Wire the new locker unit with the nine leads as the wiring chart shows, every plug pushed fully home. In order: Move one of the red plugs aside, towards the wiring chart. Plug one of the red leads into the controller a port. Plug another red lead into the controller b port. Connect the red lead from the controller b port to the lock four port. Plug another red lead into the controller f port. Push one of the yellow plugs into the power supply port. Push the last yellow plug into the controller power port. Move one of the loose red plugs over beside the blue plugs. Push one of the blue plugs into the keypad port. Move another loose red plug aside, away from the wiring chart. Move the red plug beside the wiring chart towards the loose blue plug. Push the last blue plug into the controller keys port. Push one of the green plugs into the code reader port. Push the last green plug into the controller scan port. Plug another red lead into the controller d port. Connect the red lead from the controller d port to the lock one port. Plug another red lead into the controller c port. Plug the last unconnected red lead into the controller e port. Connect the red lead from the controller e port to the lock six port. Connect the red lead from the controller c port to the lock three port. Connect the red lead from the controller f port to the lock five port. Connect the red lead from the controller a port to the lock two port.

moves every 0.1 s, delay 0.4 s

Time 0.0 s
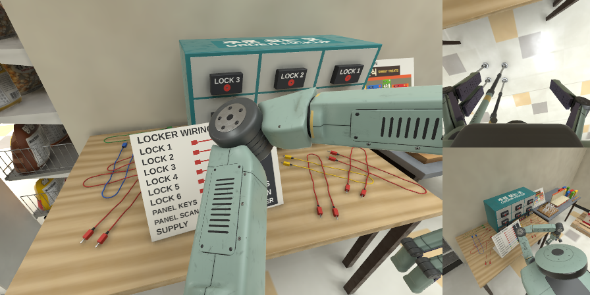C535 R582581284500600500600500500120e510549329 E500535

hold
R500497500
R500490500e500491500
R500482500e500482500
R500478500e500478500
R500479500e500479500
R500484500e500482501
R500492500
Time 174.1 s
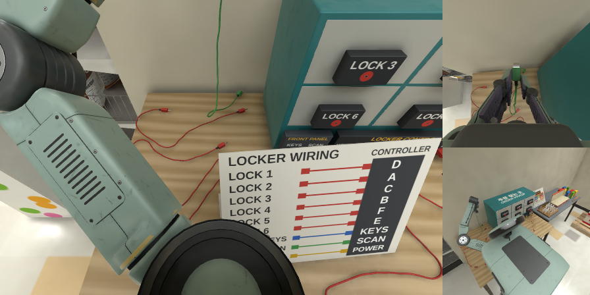C553 R501536391504579561600500493016e441538305 E500553

hold
hold
hold
hold
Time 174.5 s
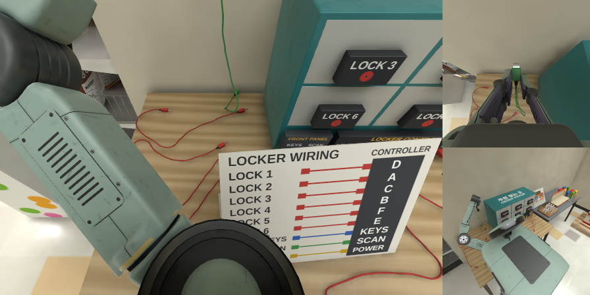C553 R500530390500576565600500501016e442534303 E500553

hold
hold
hold
hold
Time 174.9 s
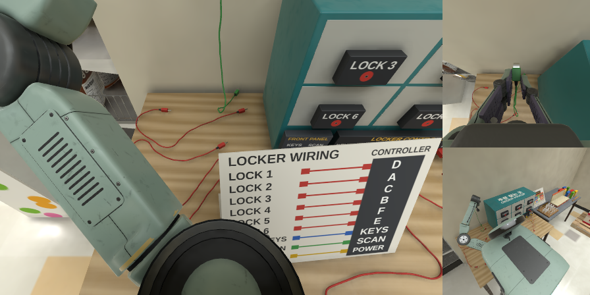C553 R500531390500576565600500501016e442535303 E500553

hold
hold
hold
hold
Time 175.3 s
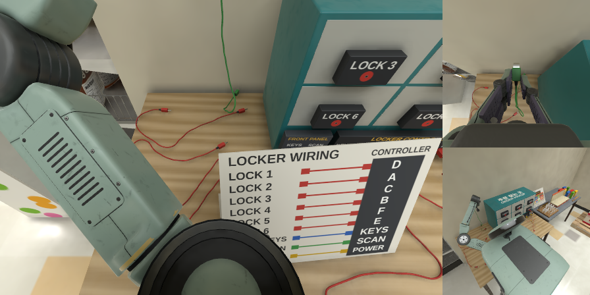C553 R500531390500576565600500501016e442535303 E500553

hold
hold
hold
hold
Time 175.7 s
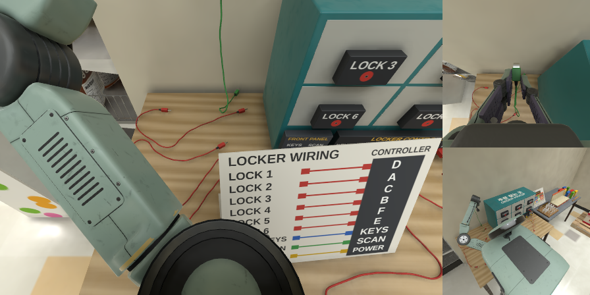C553 R500531390500576565600500501016e442535303 E500553

hold
hold
hold
hold
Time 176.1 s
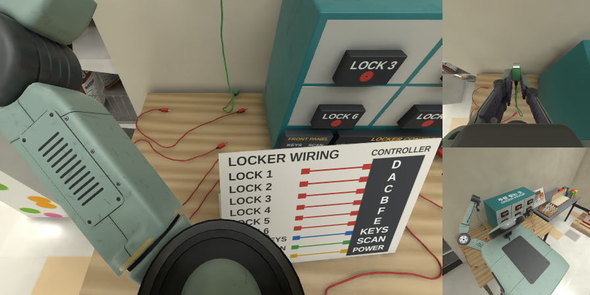C553 R500531390500576565600500501016e442535303 E500553

R497505483
R495511465499500500500
R493515453497501500500e477510479
R494520447495501500500e477510477
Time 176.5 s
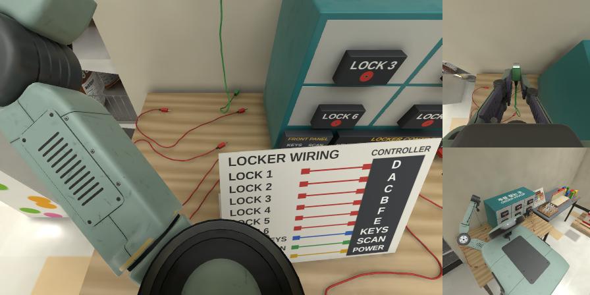C553 R500531390500576565600500501016e442535303 E500553

R496524447494501500500e479511478
R497527446492502500500e481513481
R500532448490502500500e483514483
R502536451489503501500e486504476
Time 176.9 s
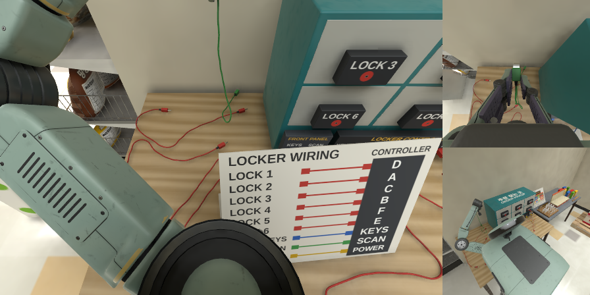C553 R498536374500577564600500500016e435538297 E500553

R506541455486503501500e489501478
R509543459484503500500e493506491
R514545462483504500500e496510502
R518543466483505500500e500509509
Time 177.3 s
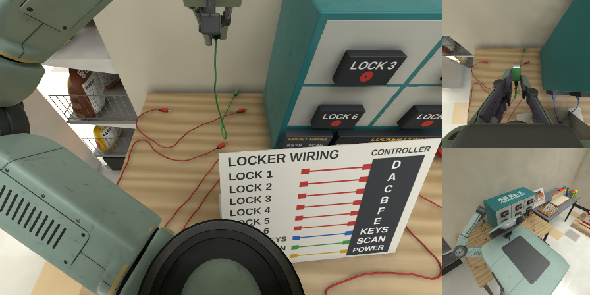C553 R498549352502583555600500498016e427543288 E500553

R523536473483505499500
R528530481483504498500
R535531490484503497500
R540535496485501497500
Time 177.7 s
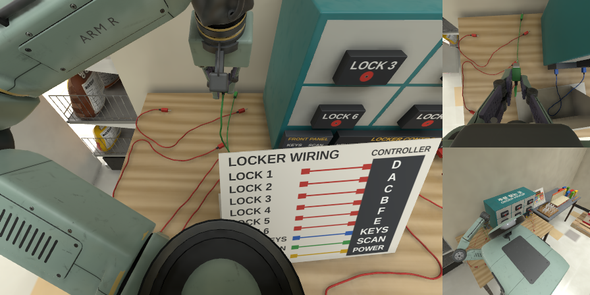C553 R504569333503594533600499492016e423546284 E500553

R542539501487499497500
R541542504490498497500
R537545508492498497500e523521535
R535545511494498498500
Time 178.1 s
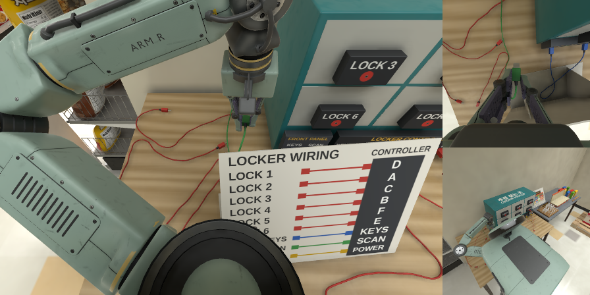C553 R516582328507599512599494488016e428547293 E500553

R536542510
R537536507501499501500
R537527503504500502500
R538519500506500503500
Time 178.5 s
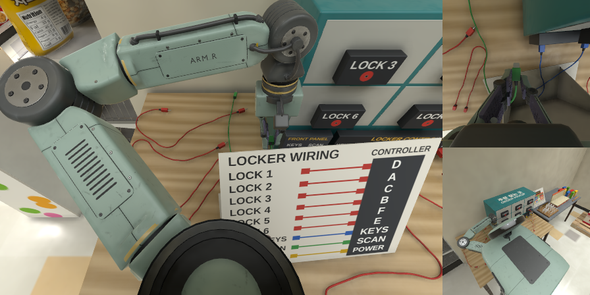C553 R533600330510599496599490492016e438552310 E500553

R540512497509499504500e545486521
R542509495510499504500e550483519
R537509496509497503500e547486514
R531510498507495502500
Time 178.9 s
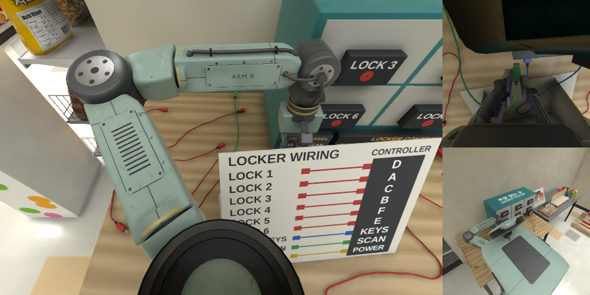C553 R549615332507600497599492493016e452557323 E500553

R524512500505494501500
R516512501503495500500
R507508501502497500500
R502502501
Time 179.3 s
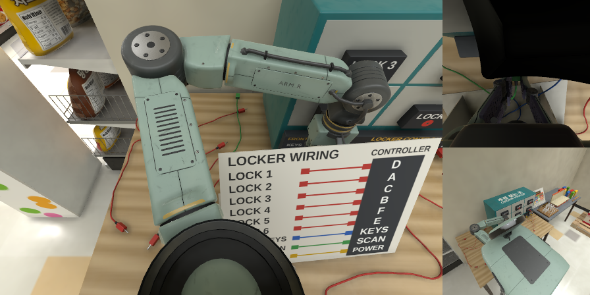C553 R565620331501600510600500496016e473551331 E500553

hold
hold
R500501505504499500500
R501503509508499500500
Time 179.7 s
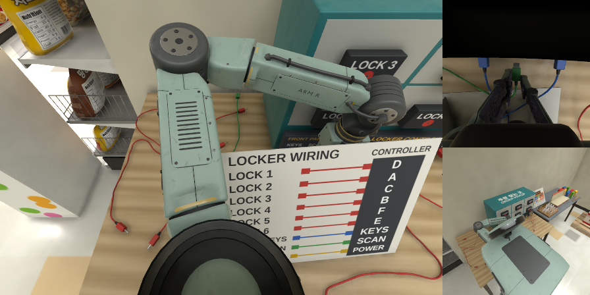C553 R571624331499599514600501502016e483551334 E500553

R501503508507499500500
R500501506505500500500
R500500505
R500500505
hold
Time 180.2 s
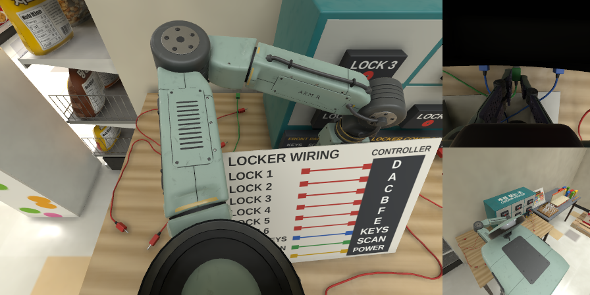C553 R571624333499598520600501503016e484550334 E500553

hold
R500500499
R500499496499500499500
R500498491495500500500
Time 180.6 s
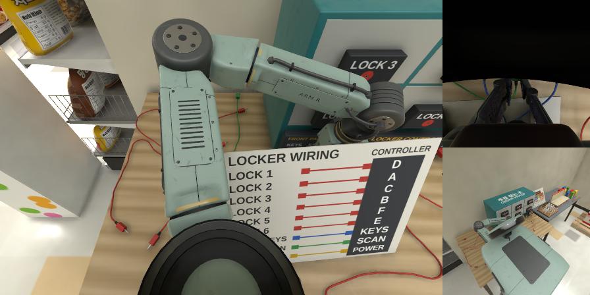C553 R571625335499597523600500503016e484550334 E500553

R500497490492500500500e498501500
R500498493
R500499498498500500500
hold
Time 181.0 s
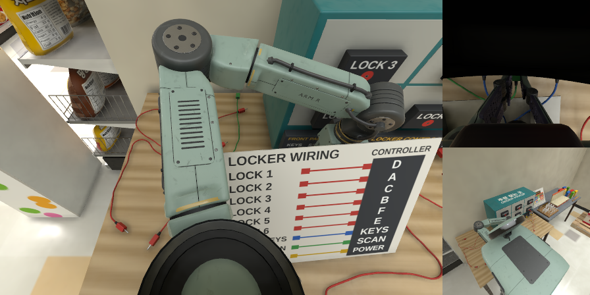C553 R571625334499597523600500503016e484550333 E500553

hold
R500502503502500500500
R500504506504500500500
R500504506504500500500
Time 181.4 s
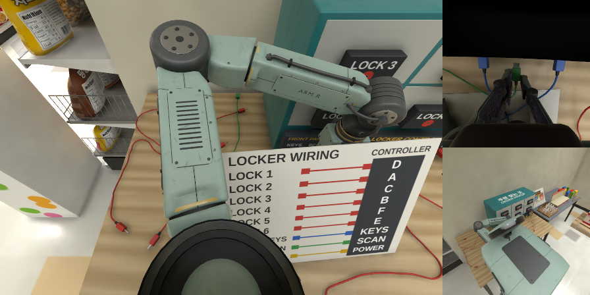C553 R571624331499599516600500503016e483550334 E500553

R500502504504500500500
R500501504504500500500
R500500504503500500500
R500500505
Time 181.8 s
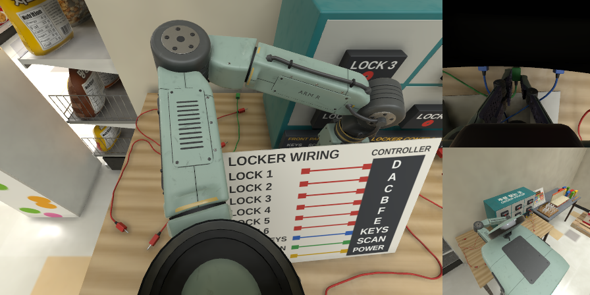C553 R571625333499598518600500503016e484550334 E500553

R500500506
hold
hold
R500500503
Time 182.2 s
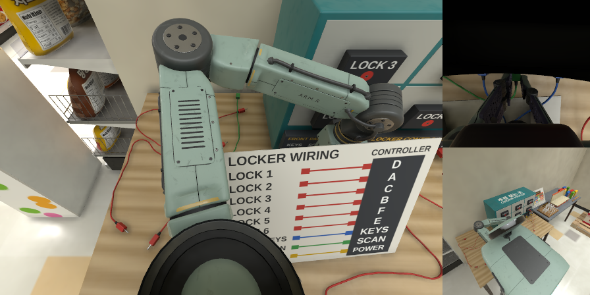C553 R572625334499597523600500503016e484549334 E500553

R500500499500500500500
R500499495496500500500
R500498491493500500500
R500498493495500500500
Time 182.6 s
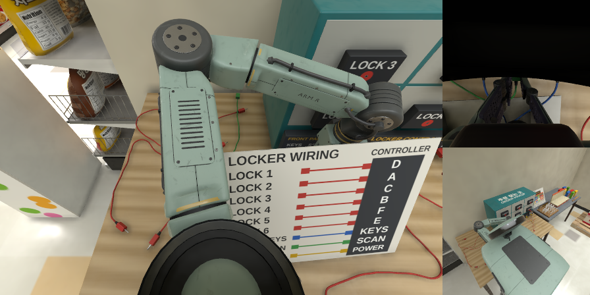C553 R572625335499597522600500503016e484550334 E500553

R500499497498500500500
hold
hold
R500499504503500500500
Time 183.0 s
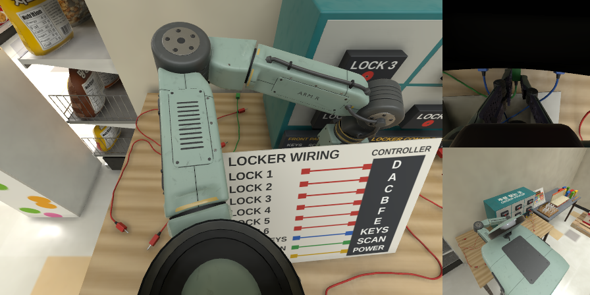C553 R572625332499599516600500503016e483551334 E500553

R500499506506500500500
R500500505506500500500
R500501505505500500500
R500501505
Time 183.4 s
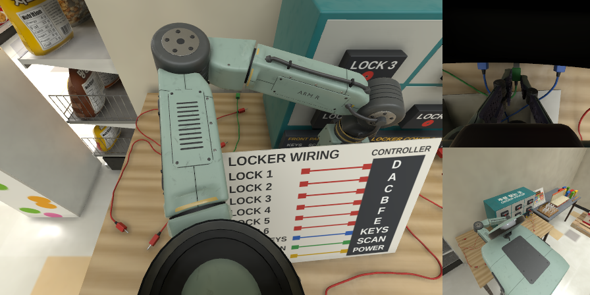C553 R571625332499599516600500503016e483551334 E500553

R500500504e501497499
R500500503
hold
hold
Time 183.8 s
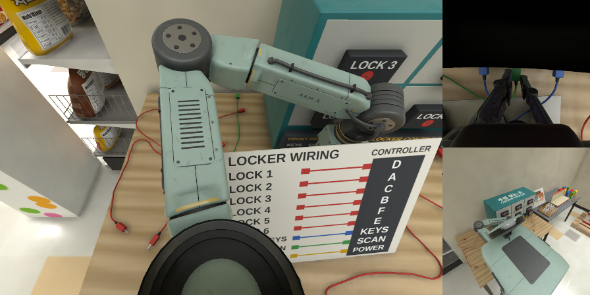C553 R571625334499597524600500503016e484550334 E500553

R500500503
R500501505
R500502508
R500503510
R500503509503500500500
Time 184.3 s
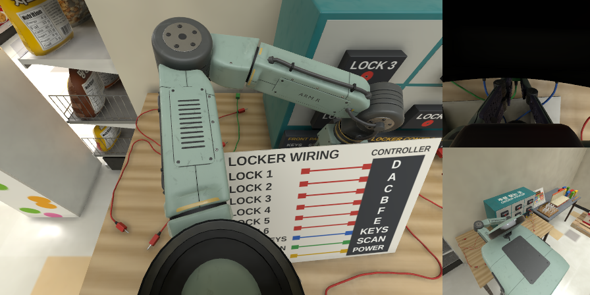C553 R572625335499597524600500503016e484549333 E500553

R500504508505500500500
R500501502502500500500
R500499501498499500500
R500499500497499500500
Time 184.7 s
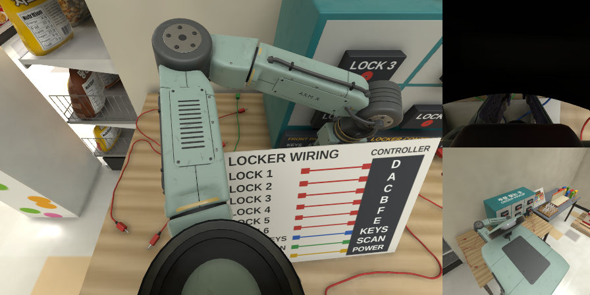C553 R572625337499597525600500503016e484549334 E500553

hold
R500499500500500500500
hold
R500499500500500500512
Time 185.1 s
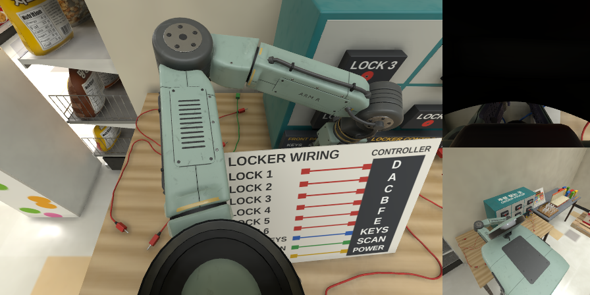C553 R571625336499597524600501503016e484549333 E500553

hold
hold
hold
R500499500
R500493497
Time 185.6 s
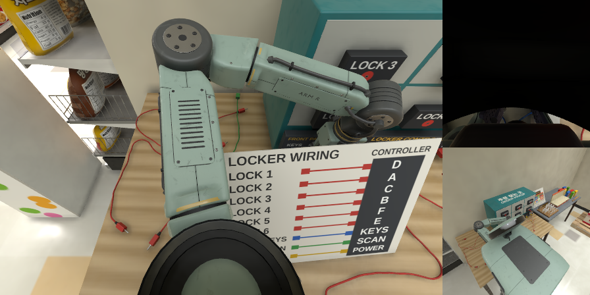C553 R572625337499597524600501503018e484550333 E500553

R498486495e497500499
R491487495498501500500e488508500
R483492495496502500512e480511499
R476495496495505500500
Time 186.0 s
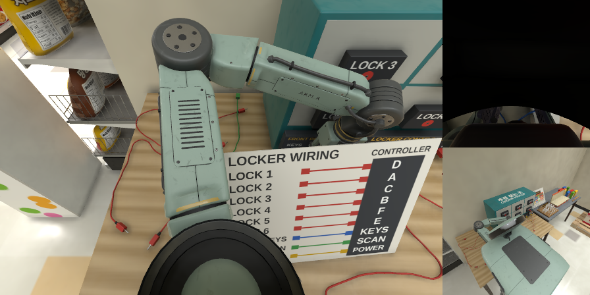C553 R571624336499597524600501503028e484549333 E500553

R472495496494508500500
R468496497493510500500
R466496498494510501500
R464496498495508501500
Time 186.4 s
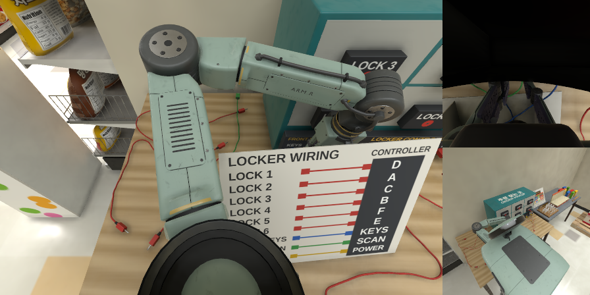C553 R567619334499598521600500501031e479552333 E500553

R462496500496506501500e463505481
R459496502497505501500e461504477
R457494505498504501500e461504474
R458493509e464504473
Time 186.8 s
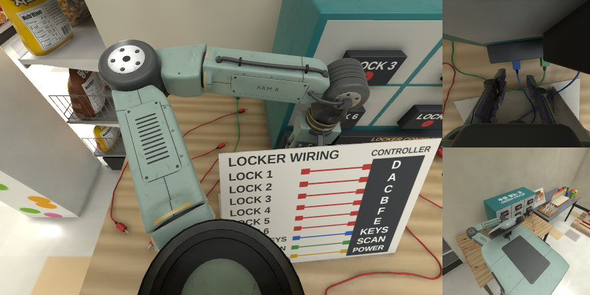C553 R552617333502599512599500486040e463556328 E500553

R463493514499501500500e470504475
R472496522500501500500
R480498533502500501500
R488501544502498501500
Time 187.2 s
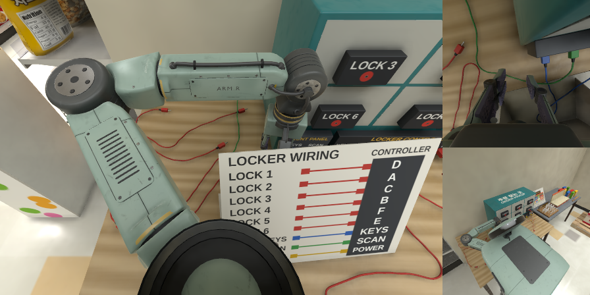C553 R535615334502600508598500480040e446558318 E500553

R493504553503498500500e507504508
R495506558504498499500e511504511
R495505559504497500500e512506513
R496505559504497500500e515506515
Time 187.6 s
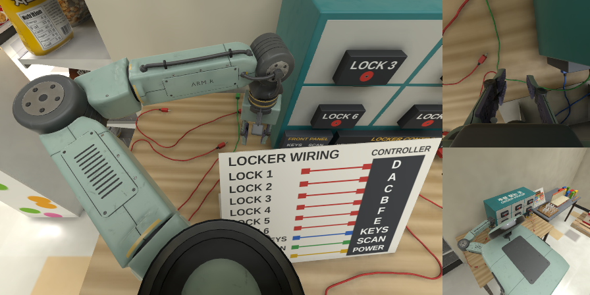C553 R523613346502600509598500479040e437560311 E500553

R496506559505498499500e518505516
R496506559505498499500e518505515
R496505559505497500500e522505517
R496505558505497500500e524504517
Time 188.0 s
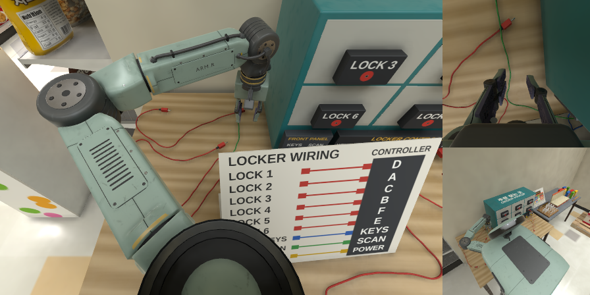C553 R521615370502599513599500483040e441563315 E500553

R496506557505498500500e525507517
R497508550504498499500e524507515
R498511539504498499500
R499514526
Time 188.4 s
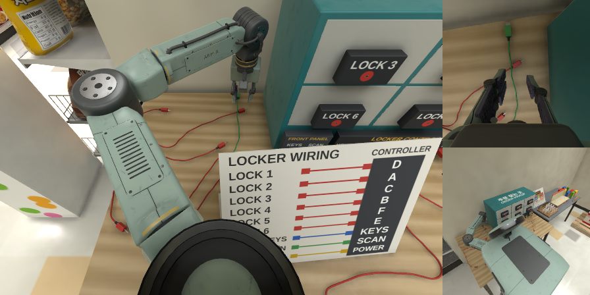C553 R518617396502598518599500486040e449565322 E500553

R500515514
R501510505
hold
hold
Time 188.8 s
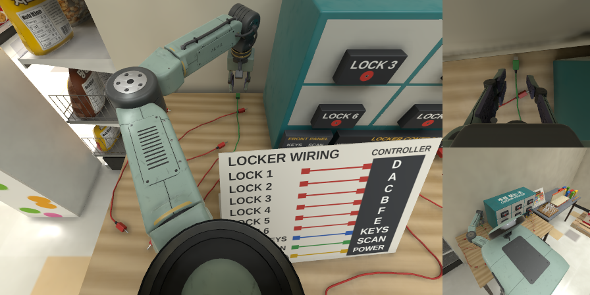C553 R516622415503597522599500489040e460568329 E500553

hold
hold
hold
R501511501500500500485
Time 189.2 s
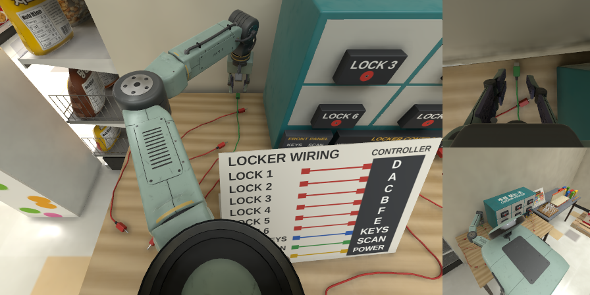C553 R517625417503597523599500489040e461571330 E500553

R501523501
R501526501
R500521500e499508500
R500511499
R500503500501500500475
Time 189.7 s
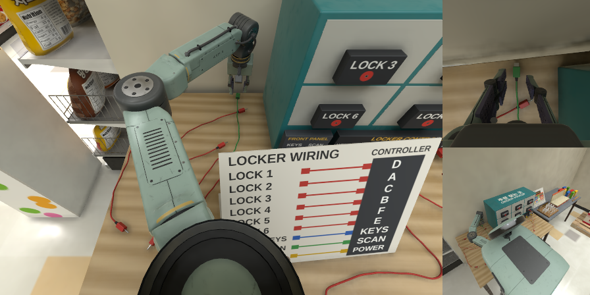C553 R517628417503597523599500489036e461572330 E500553

hold
hold
hold
hold
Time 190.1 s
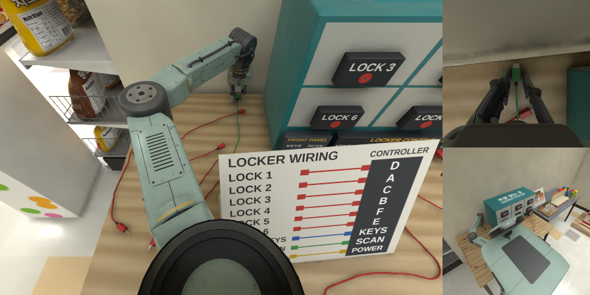C553 R517637417503597523599500489024e461577331 E500553

hold
R500497499
R498482497499499501500
R496464494497499501500
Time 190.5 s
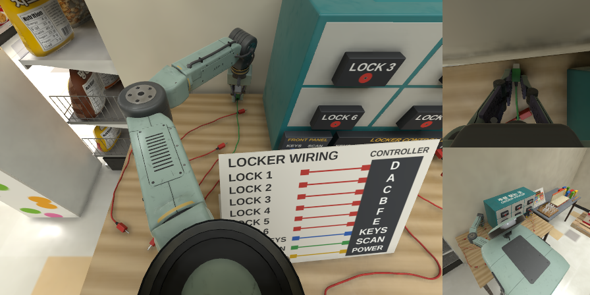C553 R517637417503597524599500489016e461577330 E500553

R494451489496499500500e498474497
R491448483495498500500e494470493
R488449477497498501500e487473489
R485450472500498501500e478475483
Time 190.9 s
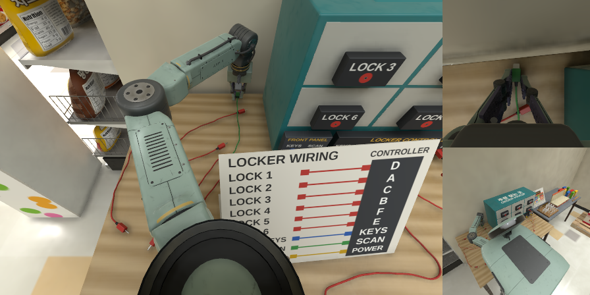C553 R516631416502597523599501490016e461575330 E500553

R484454468504498500500e470474475
R483456464507498500500
R482457461509498501500
R482459460510498501500
